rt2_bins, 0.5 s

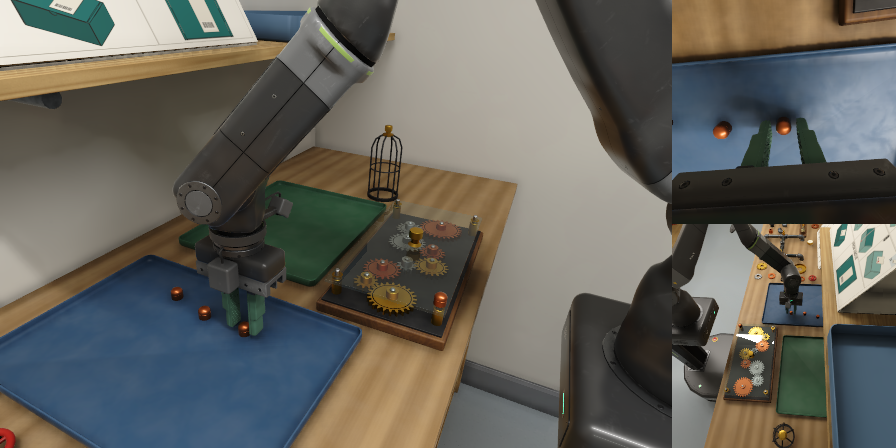R 577 100 27, 0 0 -100, -100 0 0, 28. Camera 263 483 428, 38 -81 -45, -90 -44 4

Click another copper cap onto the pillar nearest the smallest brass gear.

0 128 128 135 128 128 128 255
